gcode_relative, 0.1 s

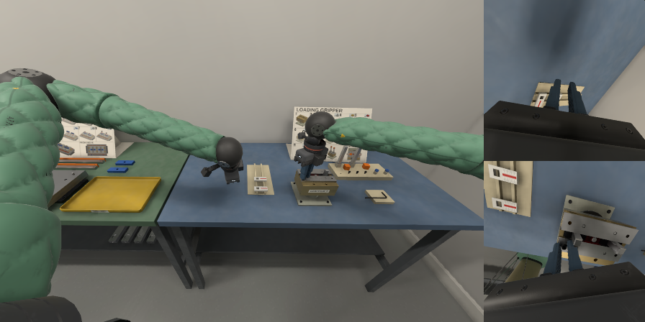R 679 -112 130, 0 0 -100, 62 -79 0, 13. L 627 174 114, 49 11 -87, 79 38 49, 15. Base. Camera 149 20 547, 79 19 -58, 23 -97 0

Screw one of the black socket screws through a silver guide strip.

T1 G91 G1 X-0.8 Y-0.2 Z0.6 A0.0 B0.0 C0.0 S0.3
